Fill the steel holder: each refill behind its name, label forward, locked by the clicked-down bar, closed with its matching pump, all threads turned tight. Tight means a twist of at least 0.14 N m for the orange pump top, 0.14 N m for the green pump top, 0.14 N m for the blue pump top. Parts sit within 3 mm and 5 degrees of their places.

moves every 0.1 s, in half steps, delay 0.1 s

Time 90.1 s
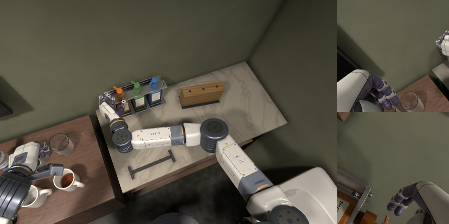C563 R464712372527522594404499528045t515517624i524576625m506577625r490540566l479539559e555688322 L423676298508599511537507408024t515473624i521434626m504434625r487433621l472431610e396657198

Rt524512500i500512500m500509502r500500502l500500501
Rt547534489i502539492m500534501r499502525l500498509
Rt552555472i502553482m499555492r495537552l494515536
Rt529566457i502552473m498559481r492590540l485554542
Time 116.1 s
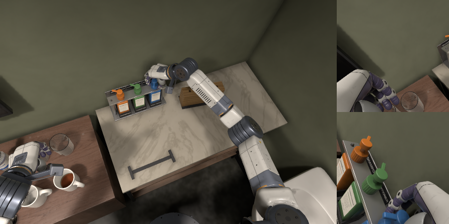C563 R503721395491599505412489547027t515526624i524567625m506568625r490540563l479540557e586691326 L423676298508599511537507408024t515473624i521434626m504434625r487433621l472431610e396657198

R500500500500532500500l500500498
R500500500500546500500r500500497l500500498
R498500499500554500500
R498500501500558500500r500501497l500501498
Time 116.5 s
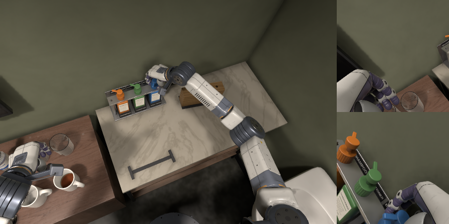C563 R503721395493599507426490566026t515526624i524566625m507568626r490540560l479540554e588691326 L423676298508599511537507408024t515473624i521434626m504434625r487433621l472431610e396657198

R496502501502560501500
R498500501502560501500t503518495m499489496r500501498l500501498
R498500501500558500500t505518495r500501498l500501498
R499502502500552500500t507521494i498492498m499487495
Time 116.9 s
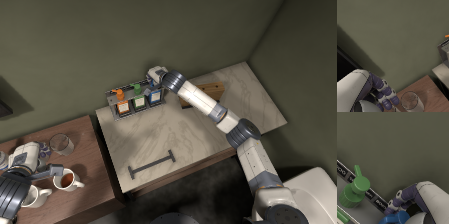C563 R503721395496599510458489590026t512526624i524565625m507568626r490541558l478541552e585693325 L423676298508599511537507408024t515473624i521434626m504434625r487433621l472431610e396657198

R499500502500548500500t508523493i498492497m499486494r500501499
R501500502500546500500t509525492i498491497m499485494r499501499
R501500502500540500500
R500500500501532498500t510525492
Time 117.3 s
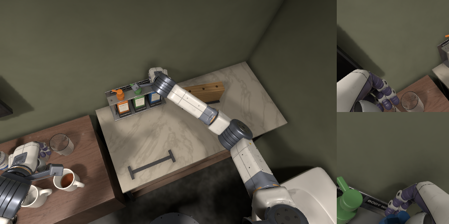C563 R503721396499599511488489599026t511526624i524565625m507568626r490542556l478542551e577694325 L423676298508599511537507408024t515473624i521434626m504434625r487433621l472431610e396657198

R502500501501522498500
hold
Rt513524492r500501500
hold
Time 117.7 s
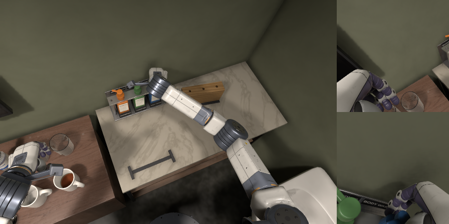C563 R503721396501599511500489599025t510526624i524564625m506568626r489542556l478542551e573694324 L423676298508599511537507408024t515473624i521434626m504434625r487433621l472431610e396657198

Rt514524492
Rt511519495i498493498m499488496
Rt504506499i499498499m500496499
Rt499499500i500501500m500501500
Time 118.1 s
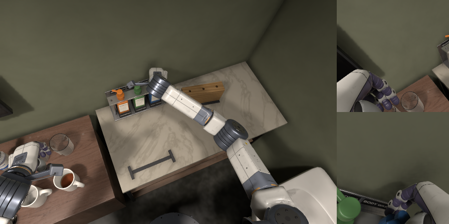C563 R503721396501599511500489599025t510526624i524565625m506568626r490543556l478542551e573694324 L423676298508599511537507408024t515473624i521434626m504434625r487433621l472431610e396657198

Rt500497500i500503500m500503500
Rt500496500i500505500m500505500
Rt503492500i500510500m500508500r500498504l501498502
R498500499t504493500i499509500m500505499r500499504l501498505
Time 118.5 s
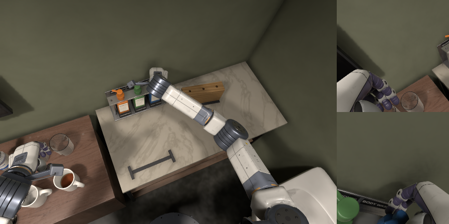C563 R503721396501599511500489599033t510522624i524569625m506572626r490543556l478542551e573693324 L423676298508599511537507408024t515473624i521434626m504434625r487433621l472431610e396657198

Rt504496500i499505500r500499505l500499504
Rt503500500r500500502l500499503
Rr500500502l500500502
Rr500500502
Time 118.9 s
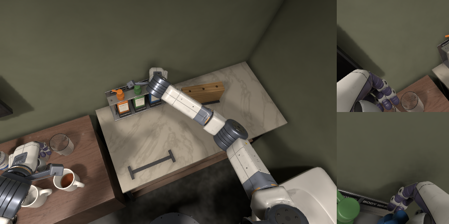C563 R503721396501599511501489599044t514517624i524576625m506576625r490542561l478539556e573693324 L423676298508599511537507408024t515473624i521434626m504434625r487433621l472431610e396657198

Rl501500502
Rr500500502
Rr500500502l501500502
hold
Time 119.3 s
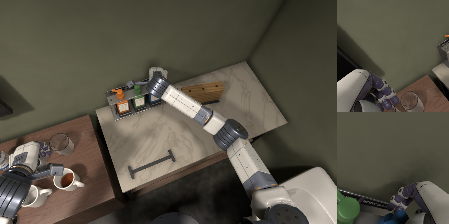C563 R503721396501599511501489599043t515518624i524576625m506576625r490542563l479539558e573693324 L423676298508599511537507408024t515473624i521434626m504434625r487433621l472431610e396657198

Rr500499501l500500502
R500496500r500499501l500500501
R500488500
R500472500r500499501
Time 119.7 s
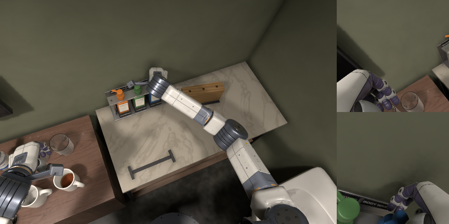C563 R503720396501599511500489599043t515518624i524576625m506576625r490541565l479539560e573693324 L423676298508599511537507408024t515473624i521434626m504434625r487433621l472431610e396657198

R500454500
R501444496
R506446487e507476512
R508460479
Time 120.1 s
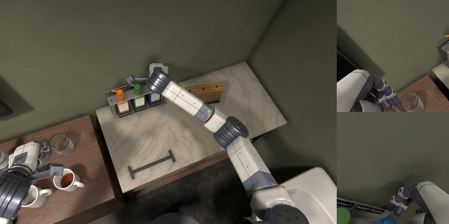C563 R503712395501599511500489599043t515518624i524576625m506576625r490540566l479539560e572690325 L423676298508599511537507408024t515473624i521434626m504434625r487433621l472431610e396657198

R511480478
R510496480
hold
hold
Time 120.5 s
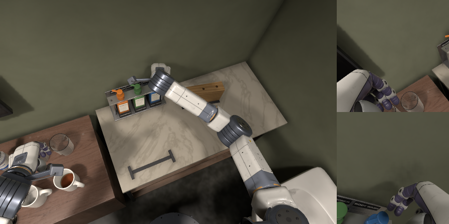C563 R505708391501599511500489599043t515518624i524576625m506576625r490540566l479539560e575689326 L423676298508599511537507408024t515473624i521434626m504434625r487433621l472431610e396657198

hold
hold
hold
Rt505502501i500504501m500501501
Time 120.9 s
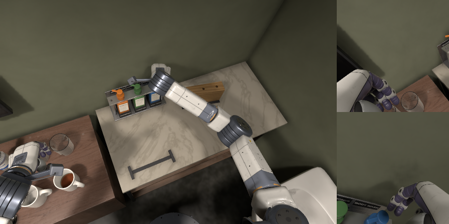C563 R505708391501599511500489599043t515518624i524576625m506576625r490540566l479539560e576690326 L423676298508599511537507408024t515473624i521434626m504434625r487433621l472431610e396657198

Rt528515499i501521499m500511502r500499505l500500501
Rt548537487i502542492m500533503r499509535l499500516
Rt549557469i503558475m499563487r494551554l492521540
Rt523566456i502546474m498562477r493595533l483564537
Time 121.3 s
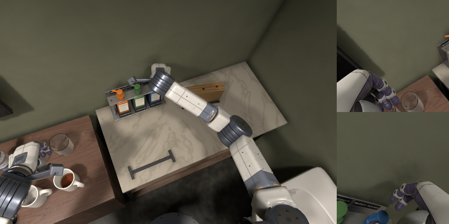C563 R505708391501599511500489599048t552539620i525606622m506597629r489540586l478538568e576690326 L423676298508599511537507408024t515473624i521434626m504434625r487433621l472431610e396657198

Rt496555459i501524483m498538481r494596498l482580511
Rt485533476i501515487m499515489r497560477l487559491
Rt492511492i500506496m501509493l496520491
Rt496495505i496486510m500486506r500496503l499503498
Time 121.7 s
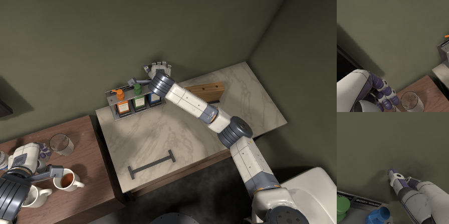C563 R505708389501599510501490599017t560602575i524630609m503638616r483642601l461616592e576690326 L423676298508599511537508408024t515473624i521434626m504434625r487433621l472431610e396657198

Rt494479512i493453519m501440506r502451521l501483509
Rt483465512i494428515m503410476r506408502l511442505
Rt471456503i497437507m503424454r507409464l517426479
Rt471461495i499463498m503463454r505445451l514443462
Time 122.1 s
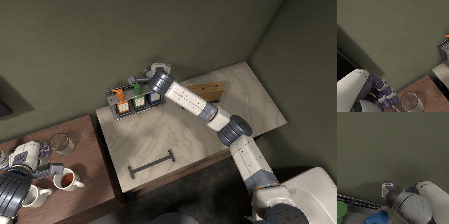C563 R505708392501599511501489599000t548578588i517576629m504561611r487573616l467578604e575689326 L423676299508599511537507408024t515473624i521434626m504434625r487433621l472431610e396657198

Rt480474496r502484466l509478462
Rt490489496i500495499m500499492
Rt495496498i500497499r500500494l501500493
R503502503502498501500t497498497i500497499r500500495
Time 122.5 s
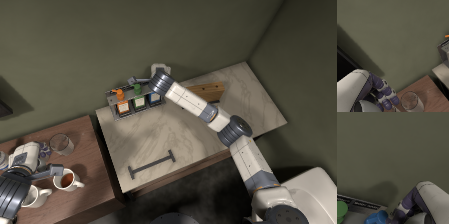C563 R505708391501599511500489599000t523546582i517552626m506544575r490540570l477538561e576690326 L423676299508599511537507408024t515473624i521434626m504434625r487433621l472431610e396657198

R509500505506496502500i500496499
R517502511514490502500r500500498
R529506521522482502500
R531516522521482500500i500499500
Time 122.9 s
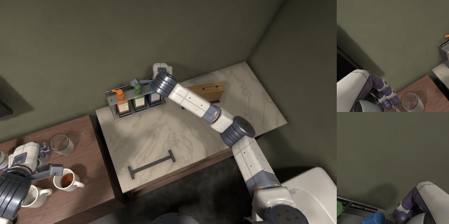C563 R507708393499598517496483598000t521544580i517548625m506544574r490540566l478538560e579691326 L423676298508599511537507408024t515473624i521434626m504434625r487433621l472431610e396657198

R521526514515488500500
R507530504
R500526500
R498514493
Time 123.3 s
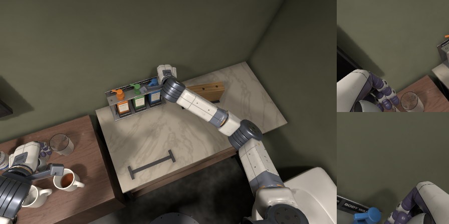C563 R511713396498597526489474596000t521544580i517547624m506544574r490540566l478538560e587695324 L423676298508599511537507408024t515473624i521434626m504434625r487433621l472431610e396657198

R497506482
R490502472
R479500467
R471500473
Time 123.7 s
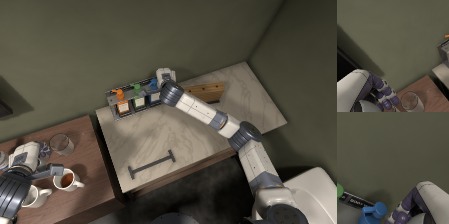C563 R509714392498597526489474596000t521544580i517547624m506544574r490540566l478538560e587697324 L423676298508599511537507408024t515473624i521434626m504434625r487433621l472431610e396657198

R472500483
R483494495
R498482499
R506470502e506484508
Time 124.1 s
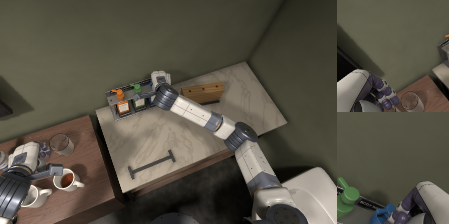C563 R505713389498597526489474596000t521544580i517547624m506544574r490540566l478538560e584697323 L423676298508599511537507408024t515473624i521434626m504434625r487433621l472431610e396657198

R506466500e505480510
R502472501
R500488500500498500500
hold
